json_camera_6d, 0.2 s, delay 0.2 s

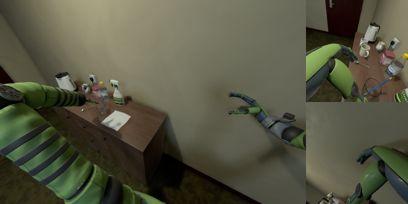R 416 7 605, -88 -22 41, 44 -67 59, 118, tips 15 -28 141, 23 110 144, 6 110 144. L -488 -1 864, 12 18 98, 98 11 -14, 118, tips 15 28 141, 23 -110 144, 6 -111 143. Camera 751, 0 -79 -62
{"right": {"position": [0.416, 0.007, 0.605], "rotation": [-0.142, -0.705, -0.694, 0.444, -0.672, 0.592], "gripper": 0.118, "thumb": [0.015, -0.028, 0.141], "index": [0.023, 0.110, 0.144], "middle": [0.006, 0.110, 0.144]}, "left": {"position": [-0.488, -0.001, 0.864], "rotation": [0.136, -0.977, 0.165, 0.984, 0.113, -0.141], "gripper": 0.118, "thumb": [0.015, 0.028, 0.141], "index": [0.023, -0.110, 0.144], "middle": [0.006, -0.111, 0.143]}}

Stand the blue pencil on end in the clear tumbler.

{"done": true}
